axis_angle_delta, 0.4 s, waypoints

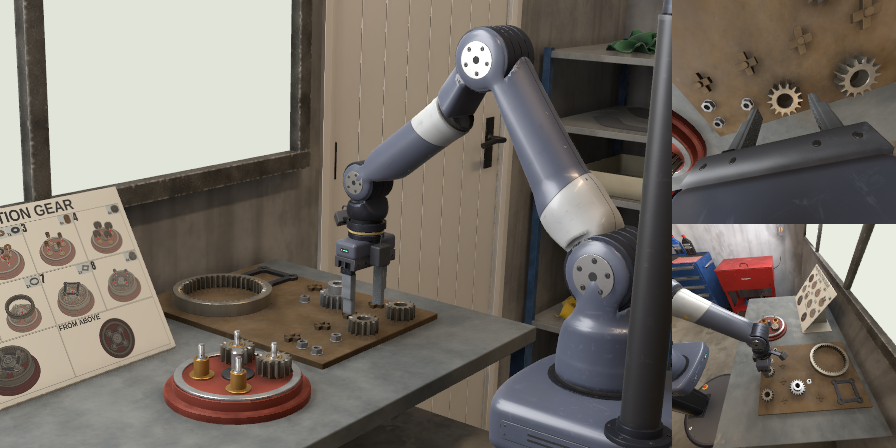R 535 -34 68, 0 0 -100, -7 -100 0, 69. Base. Camera -532 1414 673, 60 -76 -25, -78 -62 2

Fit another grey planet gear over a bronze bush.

position: 0.1 -0.1 -3.6; rotation: 0.12 0.99 0.00 0.6
base: 0.0 0.0 0.0
